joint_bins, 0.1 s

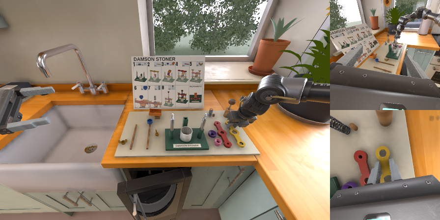R joints 112 47 -122 102 -60 -5 -36, 595 -369 40, 34 -1 -94, -1 -100 0, 23. L joints 19 61 32 122 -64 37 -111, 427 342 307, 40 -91 -7, -89 -37 -28, 110. Torso joints 847. Base. Camera 137 -1 509, 79 -1 -62, -1 -100 0

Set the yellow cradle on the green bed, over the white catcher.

135 129 130 129 126 136 116 24 128 128 128 128 128 128 128 255 128 128 128 128
